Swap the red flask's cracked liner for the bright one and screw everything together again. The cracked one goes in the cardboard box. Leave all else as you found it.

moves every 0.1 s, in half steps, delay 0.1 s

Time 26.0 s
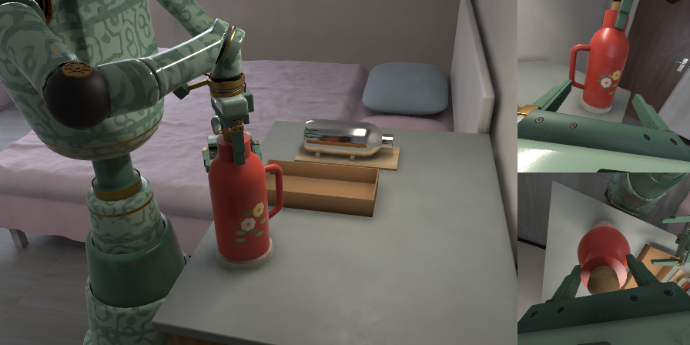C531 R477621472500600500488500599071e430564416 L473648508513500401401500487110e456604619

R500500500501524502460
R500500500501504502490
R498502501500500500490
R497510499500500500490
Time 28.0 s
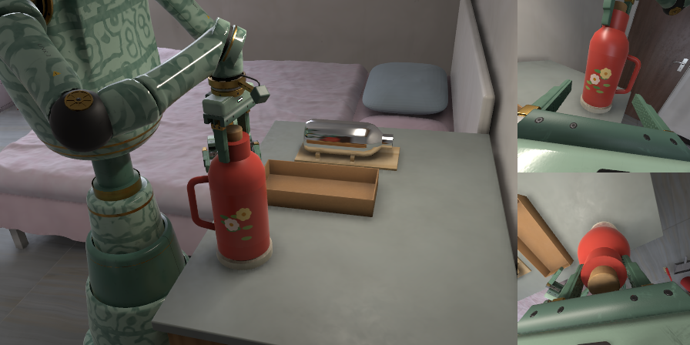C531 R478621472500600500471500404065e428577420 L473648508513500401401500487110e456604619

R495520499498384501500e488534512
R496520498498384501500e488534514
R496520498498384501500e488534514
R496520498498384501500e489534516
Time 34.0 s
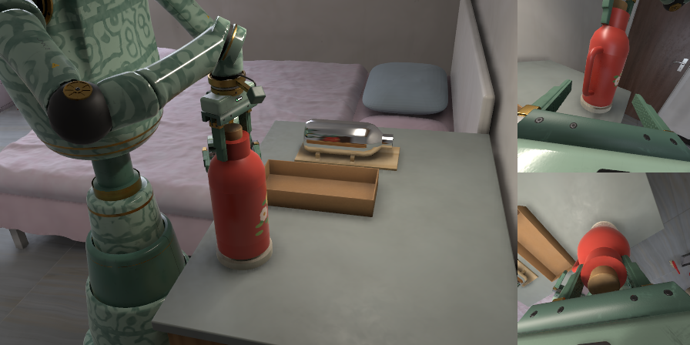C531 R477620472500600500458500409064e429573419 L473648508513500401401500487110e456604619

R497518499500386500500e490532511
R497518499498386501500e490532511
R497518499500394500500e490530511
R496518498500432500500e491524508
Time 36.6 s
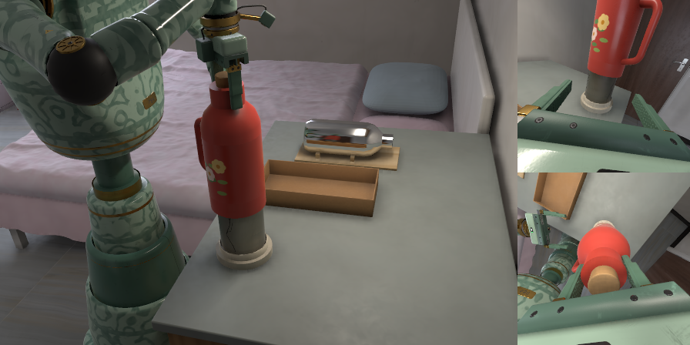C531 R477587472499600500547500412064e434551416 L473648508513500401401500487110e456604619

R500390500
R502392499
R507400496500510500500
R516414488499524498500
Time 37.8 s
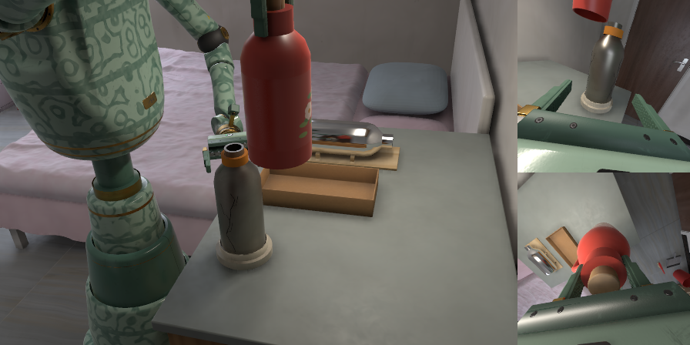C531 R504558452500600500432500427064e438520424 L473648508513500401401500487110e456604619

R535570473500568500500
R519588484499546498500
R508602493498526501500
R501606497
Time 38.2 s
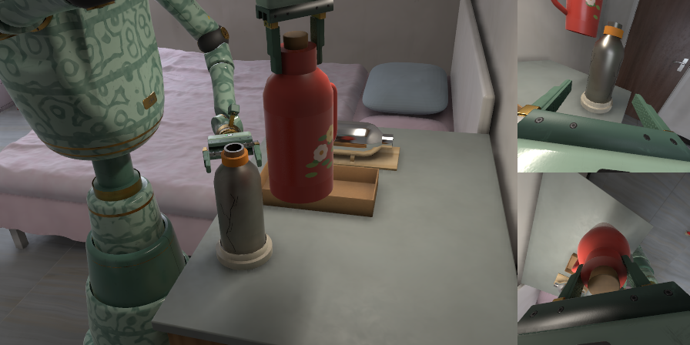C531 R509576447500600500409500458064e441528424 L473648508513500401401500487110e456604619

R498610501500502500500
R498610501
R498608501
R498608501
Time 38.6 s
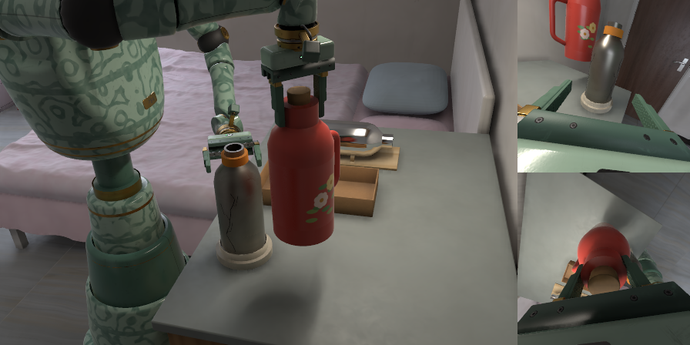C531 R509599447500600500409500459064e441541422 L473648508513500401401500487110e456604619

R497606502
R497598502
R497582502
R497564502
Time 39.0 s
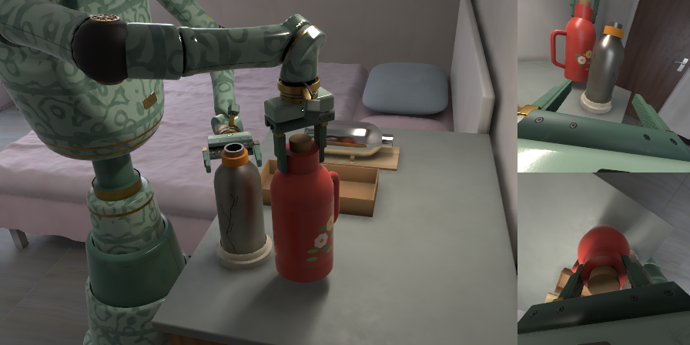C531 R509620447500600500409500459064e442553424 L473648508513500401401500487110e456604619

R497542502
R498524501
R499512503
R499506503
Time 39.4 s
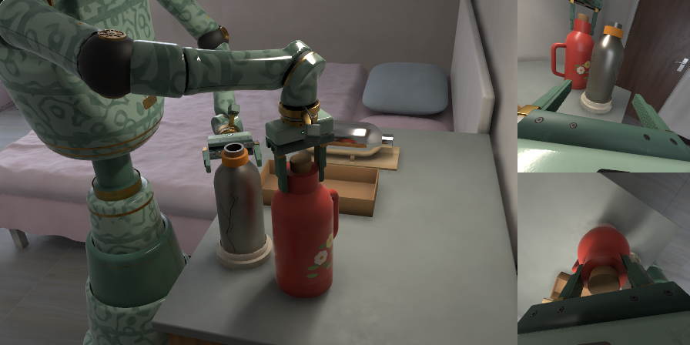C531 R509627447500600500409500458064e442557425 L473648508513500401401500487110e456604619

R498502501
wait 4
R498500501
hold
hold
R497502499500500500530
hold
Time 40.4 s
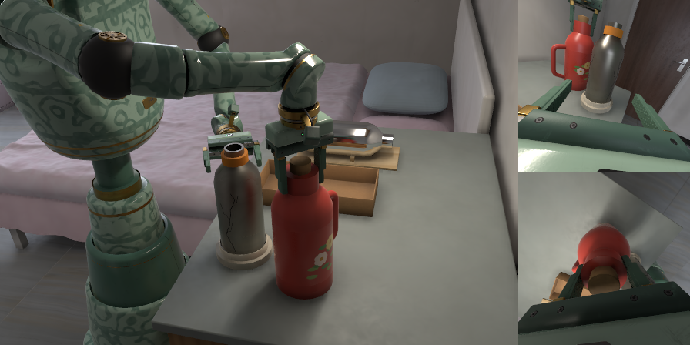C531 R509627448500600500409500458066e442557425 L473648508513500401401500487110e456604619

hold
hold
R501492502
R500482500
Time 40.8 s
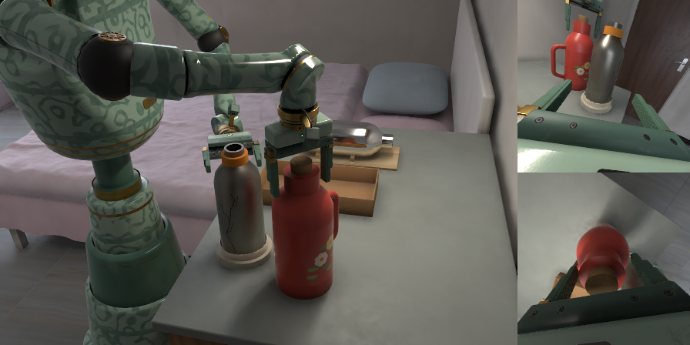C531 R509628447500600500409500458094e441557425 L473648508513500401401500487110e456604619

R498460501
R498436501
R491424508500508500500e494450485
R477424516500522500500
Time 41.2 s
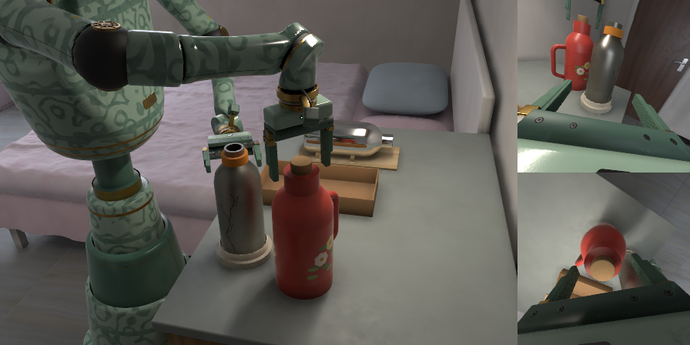C531 R508615448500600500408500460094e441550422 L473648508513500401401500487110e456604619

R458438531501542502500
R438462548501562502500
R422480560501578502500
R413490565501588502500
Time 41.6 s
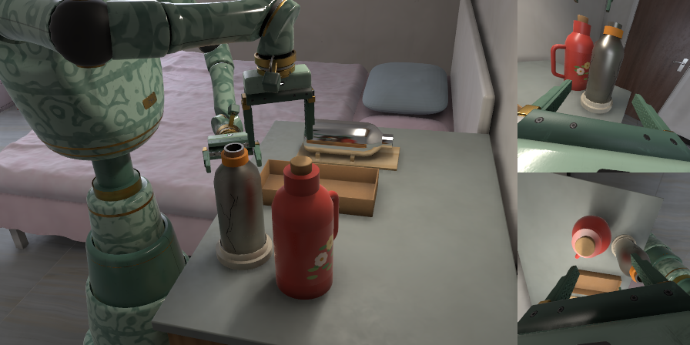C531 R496606457501600500400501502094e436541417 L473648508513500401401500487110e456604619

R415496564501586502500
R423498559501578502500
R440500547503560501500
R460500530503538501500
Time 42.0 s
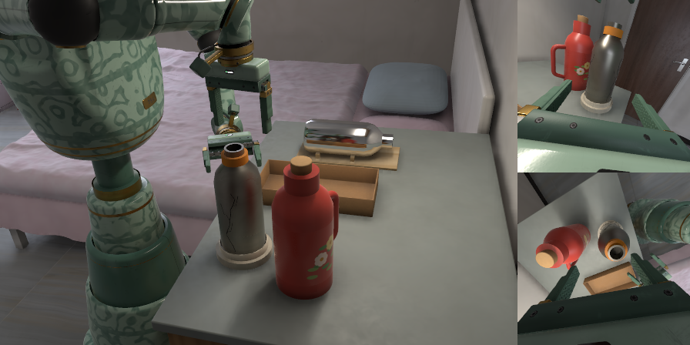C531 R481605468501600499414501551094e434535416 L473648508513500401401500487110e456604619

R479500515502520503500
R491500508501510502500
R496500505
hold
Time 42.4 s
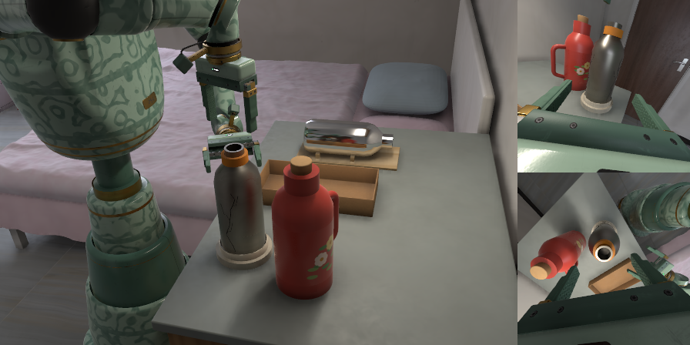C531 R477605471500600500422500563094e434533416 L473648508513500401401500487110e456604619

R498498501501500502500
hold
hold
R500500500
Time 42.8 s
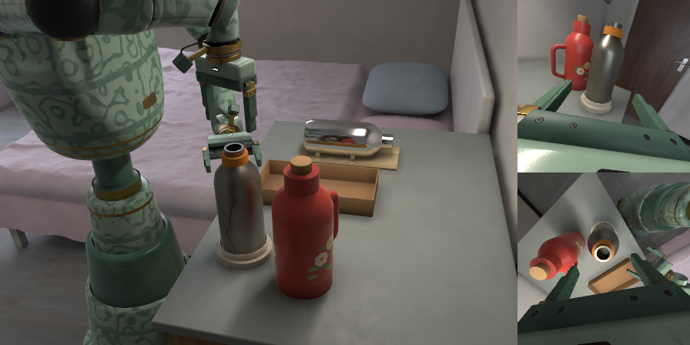C531 R477605472500600500423500563094e434533416 L473648508513500401401500487110e456604619

hold
R500510500
R499526498
R499546498
R497564499
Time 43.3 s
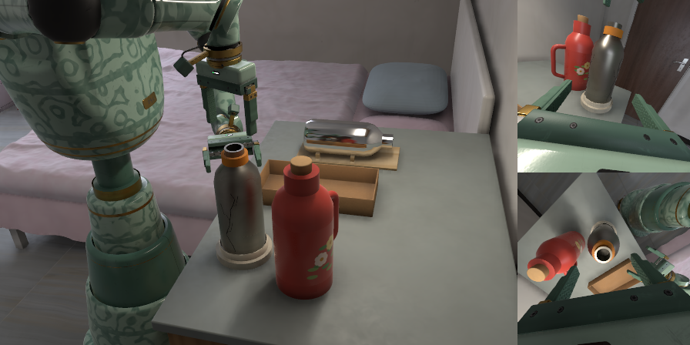C531 R477609471500600500422500563094e434536416 L473648508513500401401500487110e456604619

R497568499
R499556498
R500540500
R498526501
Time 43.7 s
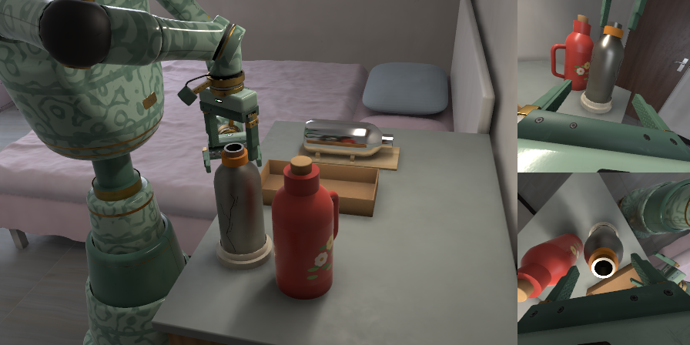C531 R477622471499600500423499563094e435544416 L473648508513500401401500487110e456604619

R498516501
hold
hold
hold
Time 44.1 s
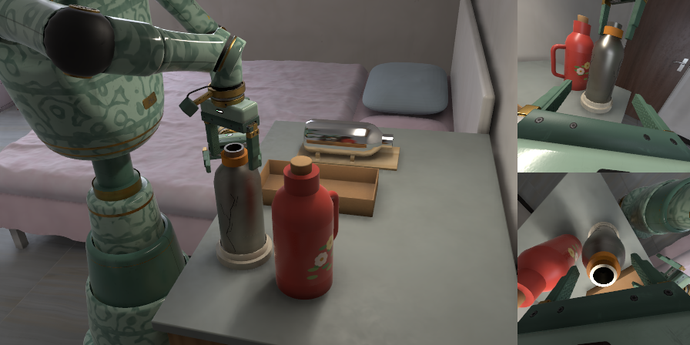C531 R477625471500600500422499563094e436546417 L473648508513500401401500487110e456604619

R500498500500500500460
R500500500500500500460
R500500500500500500470
hold
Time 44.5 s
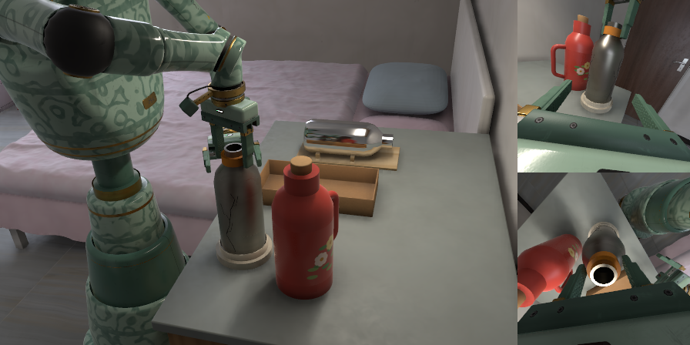C531 R477625471500600500422499563053e436546417 L473648508513500401401500487110e456604619

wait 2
R498492501 L500500493
R498484501 L501500481
R500470500 L504500463
R499458498 L506500448
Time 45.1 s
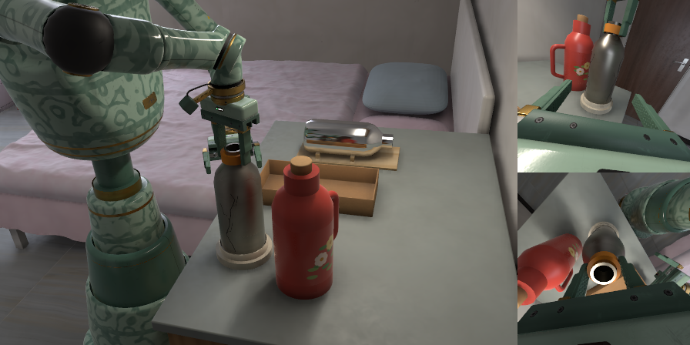C531 R477624471500600500422500563053e435545416 L473648506513500401401500487110e457604618

R500450493 L507500433
R501448486 L509500425
R503452466 L510500422
R506458443 L510500422
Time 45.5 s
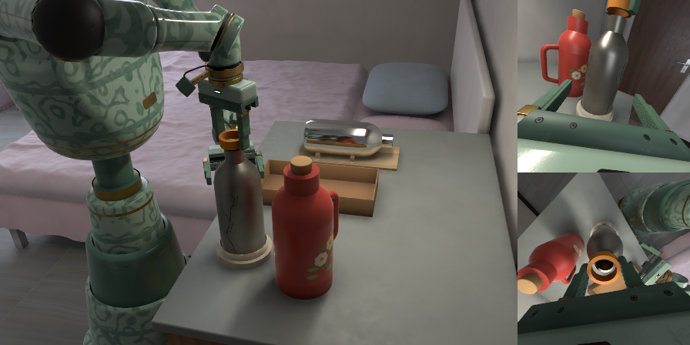C531 R477614470500600500423500563053e434539415 L475648492513500401401500487110e458608606

R511466419 L508500423
R512474405 L508500426
R512476398499500498500 L508500435
R512478398 L507500445
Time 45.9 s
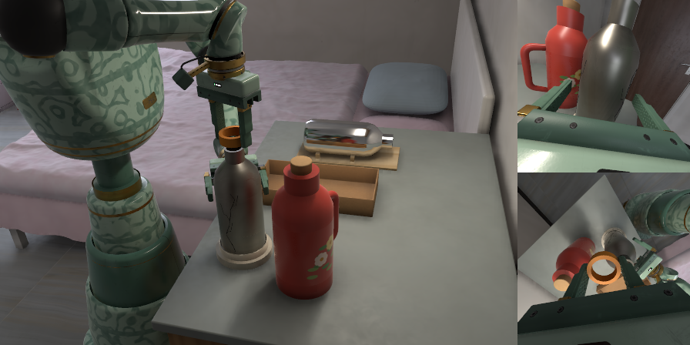C531 R480606451500600501422499563053e422536407 L477648474513500401401500487110e459609587

R510478406500502500500 L505500458
R509482421 L503500470
R507486445 L503500482
R506492466499500498500 L501500490
